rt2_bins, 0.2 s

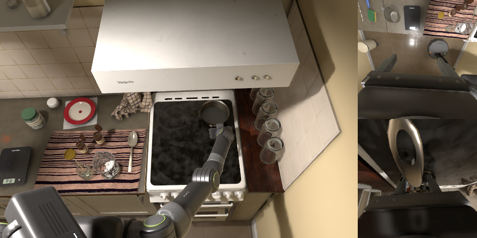R 701 -476 945, 61 8 -79, -13 99 0, 50. L 396 563 1537, 0 0 -100, 0 -100 0, 110. Camera -21 -336 2293, 51 4 -86, -1 -100 -5

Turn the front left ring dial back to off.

0 124 128 145 127 126 130 138 128 128 128 128 128 128 0
